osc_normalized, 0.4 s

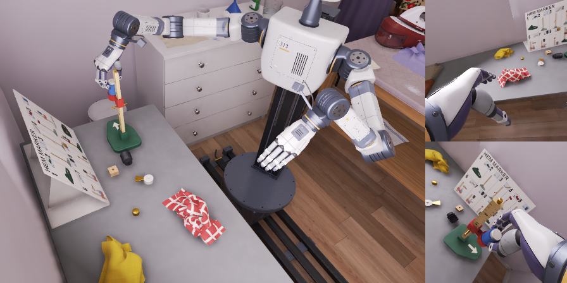R 625 -502 255, 0 3 -100, 99 -15 0, 29, tips 15 24 125, 24 69 125, 6 67 125, -10 43 56, -22 41 51. L 595 141 287, -6 -33 -94, -99 16 0, 96, tips 15 12 123, 21 -106 124, 4 -106 125, -13 -107 122, -28 -104 102. Base. Camera 1312 289 991, -64 -32 -70, -53 84 10

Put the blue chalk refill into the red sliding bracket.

[0.005, -0.002, -0.072, 0.018, 0.015, 0.007, 0.71, -0.006, 0.003, -0.006, 0.000, 0.000, 0.000, 0.007, 0.002, 0.003, 0.000, 0.000, 0.000, 0.000, 0.000, 0.000, 0.000, 0.000, 0.000, 0.000, 0.000, 0.000, -1.00, 0.000, 0.000, 0.000, 0.000, 0.000, 0.000, 0.000, 0.000, 0.000, 0.000, 0.000, 0.000, 0.000, 0.000, 0.000, 0.000, 0.000, 0.000]
